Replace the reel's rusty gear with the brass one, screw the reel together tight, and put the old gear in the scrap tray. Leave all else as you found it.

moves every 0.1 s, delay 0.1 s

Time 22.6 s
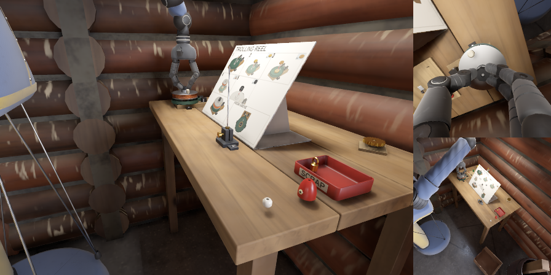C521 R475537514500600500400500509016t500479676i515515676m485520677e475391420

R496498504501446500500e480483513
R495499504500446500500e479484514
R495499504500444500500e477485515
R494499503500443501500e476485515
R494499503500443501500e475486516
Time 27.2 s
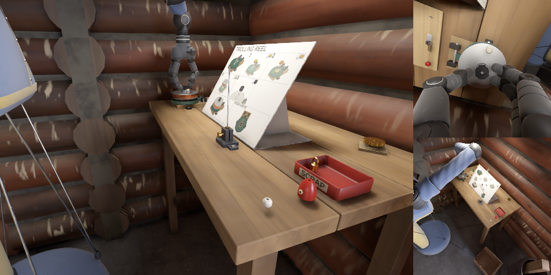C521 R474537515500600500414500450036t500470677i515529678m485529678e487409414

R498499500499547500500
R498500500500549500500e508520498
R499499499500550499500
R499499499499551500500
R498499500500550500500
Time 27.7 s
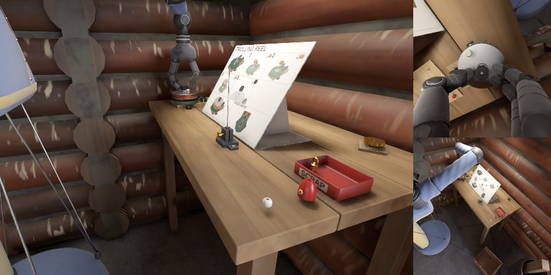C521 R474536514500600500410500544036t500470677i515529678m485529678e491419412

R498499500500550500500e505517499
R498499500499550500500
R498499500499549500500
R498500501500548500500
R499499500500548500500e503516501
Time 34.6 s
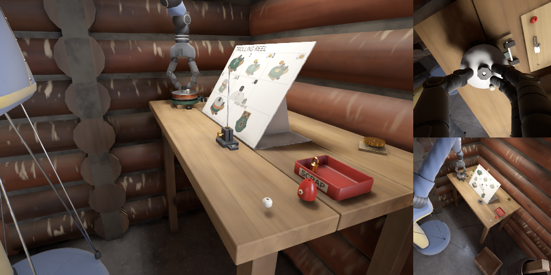C521 R473536515500600500596500472036t500470677i515528678m485529678e459378428

R501499499500553500500
R498498500500553500500
R497498501499553499500
R498499501499553499500
R499500501499553500500e517523495
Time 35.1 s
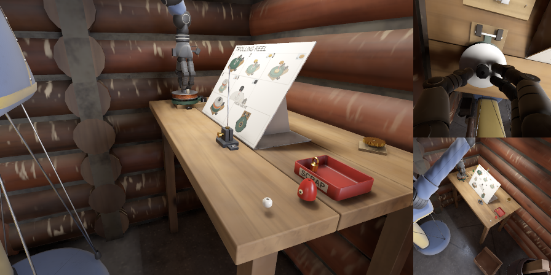C521 R474536515500600500538500407036t500470677i515528678m485529678e473389420

R500500501500553500500
R500499501500553500500
R499499500499552500500
R500499500499551500500e512522497
R499500500499550499500
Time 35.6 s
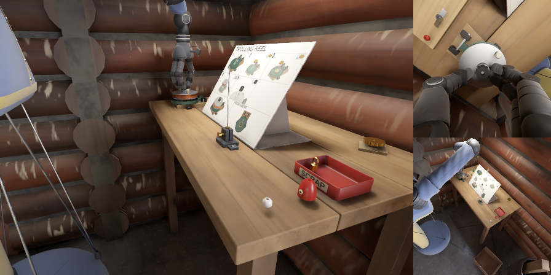C521 R474536515499600500444500417036t500470677i515528678m485529678e482401416

R499499499499548499500
R499499500500544500500e506514499
R499499500500544500500e504510499
R498499500500547500500
R499499500499550500500
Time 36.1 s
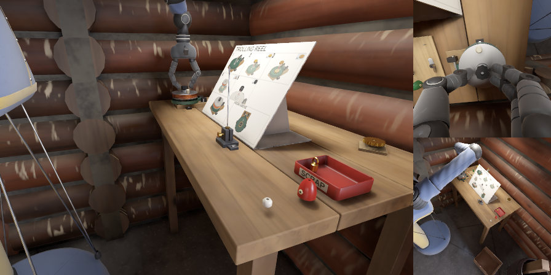C521 R474536514500600501400500500036t500470677i515528678m485529678e488411413

R499500500499550500500e507519499
R498500500500550500500
R498499500500551500500
R498499499499551500500
R498499500499549500500e504517501
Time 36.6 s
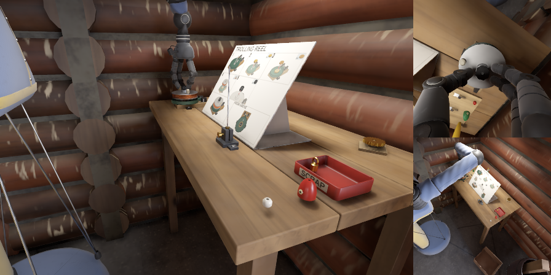C521 R474536514500600500435499576036t500470677i515528678m485529678e492419411

R498500500499548500500
R499499500500549499500
R498499500500549499500e504517499
R498499500500548500500
R498499501500546500500
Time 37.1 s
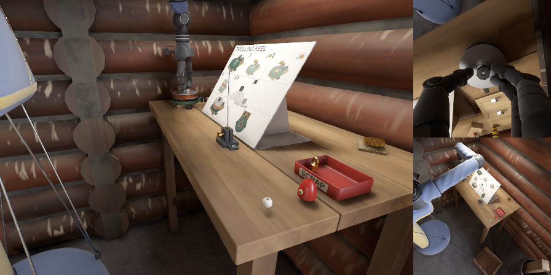C521 R474536514500600500521500598036t500470677i515528678m485529678e494428410

R499500501499544500500e501508501
R499499501499531500500e499499502
R498499501500513500500
hold
hold
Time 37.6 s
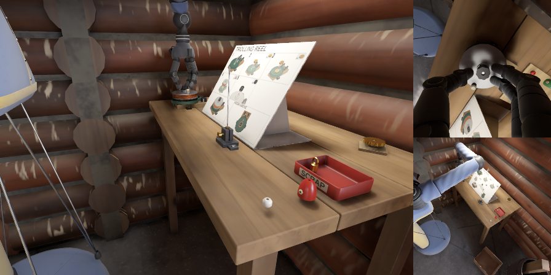C521 R474536514500600500568500573036t500470677i515528678m485529678e495431410

Rt500502500i500499500m500498500
Rt500510500i500491500m500489500
Rt500511500i500489500m500489500
Rt500504499i500497500m500496499
Rt500513495i500492497m500491496
Rt500523489i500484493m500483492
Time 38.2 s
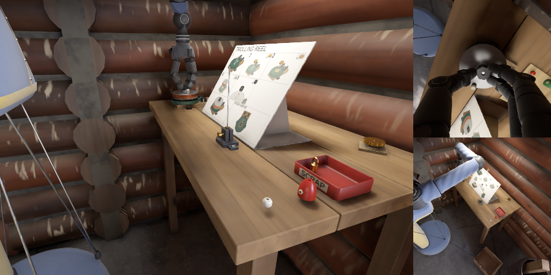C521 R474536514500600500568500574022t500477677i515522678m485521679e495431410

Rt500528486i500479491m500479491
R499498501500487500500t500526487e494480504
R499498501500468500500t500527487i500480492m500480492e491469505
R499497501500455499500
R499497501500451500500e494482503
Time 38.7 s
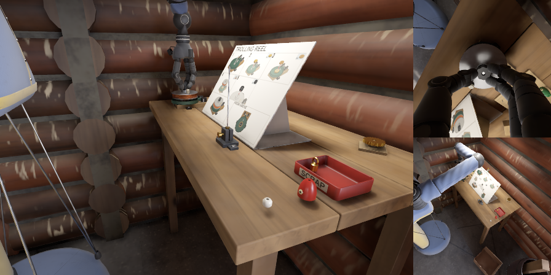C521 R474537514500600500542500591017t500480675i515520677m485519677e492422411

R499497501500450500500
R498497501500449500500e493482503
R498497501500449500500
R498497501500449500500e491482505
R497497501500449500500
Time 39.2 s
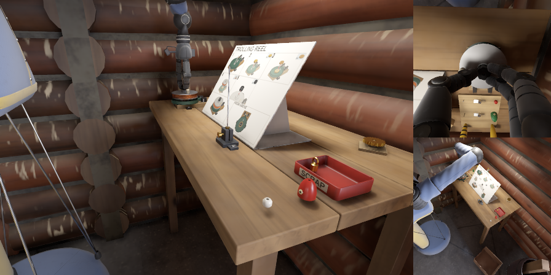C521 R475536514500600500460500592017t500480675i515520677m485519677e489414412

R497497501500452500500
R497497501500455500500
R497497501500456500500
R496497500500453500500
R496497500500450500500
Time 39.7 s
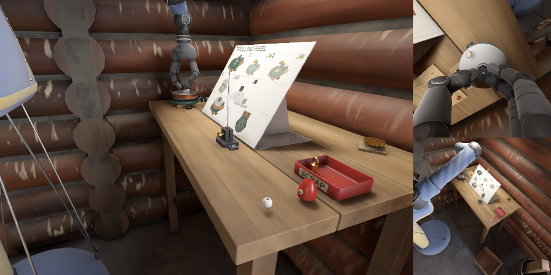C521 R475536514500600500404500527017t500480675i515520677m485518677e485405415

R496497500500449500500
R496497500500448500500e486481508
R497497500500447500500e484479509
R497497499500447500500
R497497499500447500500
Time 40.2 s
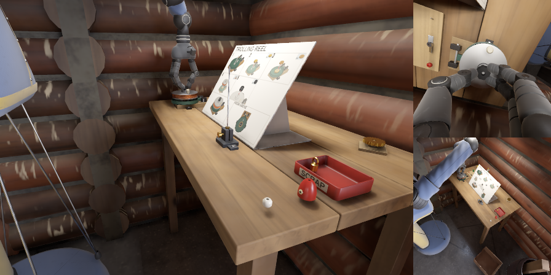C521 R475536515500600500430501429017t500480675i515520677m485518677e476393419

R497497499500447500500e481481511
R497497499500447500500
R497497499500447500500
R498497499500447500500e478482512
R498497499500445500500
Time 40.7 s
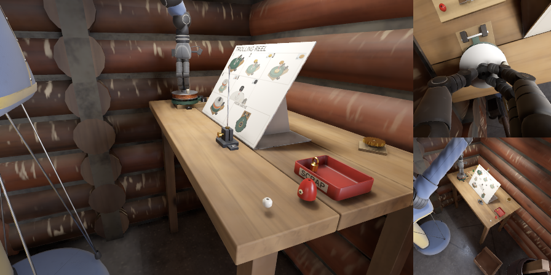C521 R474536515500600500521500402017t500480675i515520677m485518677e465382425

R498497499500444500500
R499497499500445501500e475486515
R499497499500445501500
R499497499500444500500
R499497500501457500500
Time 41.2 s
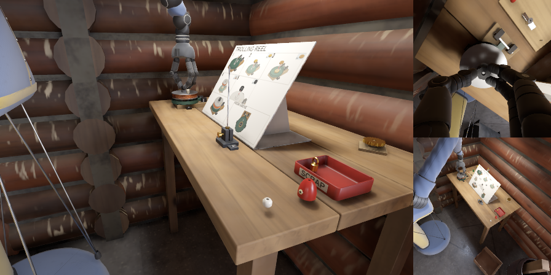C521 R474536515499600500591500459017t500480675i515520677m485518677e453375431

R499498500501479500500
hold
hold
Rt500520491i500484494m500486495
Rt500507498i500495499m500495499
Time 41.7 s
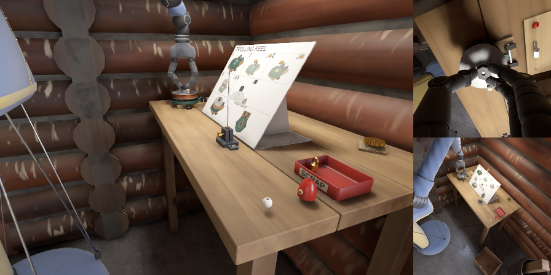C521 R474536515500600500600500498017t500480675i515520677m485519677e448372434

Rt500499500i500501500m500501500
R499498501t500498500i500502500m500502500
Rt500497499i500503499m500503499
Rt500497500i500504500m500504500
Rt500494500i500506500m500507500
Rt500495501i500504501m500508501
Ri500503501m500505501
